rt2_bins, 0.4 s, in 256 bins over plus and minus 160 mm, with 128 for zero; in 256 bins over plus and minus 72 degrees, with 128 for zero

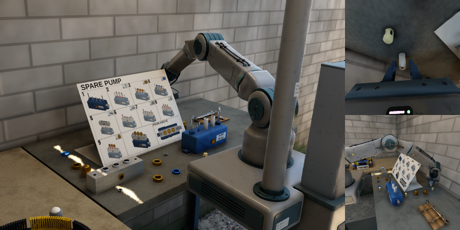R 796 -56 40, 32 37 -87, -77 64 -1, 31. Base. Camera -537 844 587, 74 -59 -33, -61 -79 4

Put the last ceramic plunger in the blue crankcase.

0 127 128 123 128 128 128 183 128 128 128
